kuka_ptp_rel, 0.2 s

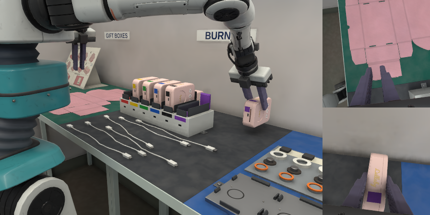R joints 100 65 -122 78 -105 39 -138, 614 -529 104, 55 -16 -82, -29 -96 -1, 42. L joints 103 38 -96 111 -92 102 -35, 444 211 214, 12 29 -95, 96 -28 4, 19. Torso joints 387. Base. Camera -327 -685 349, 82 50 -28, 52 -86 0

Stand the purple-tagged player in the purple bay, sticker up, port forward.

R: PTP_REL {A1 4.53, A2 3.32, A3 0.91, A4 10.70, A5 -5.78, A6 6.89, A7 6.68}
R: GRIP(33.6)
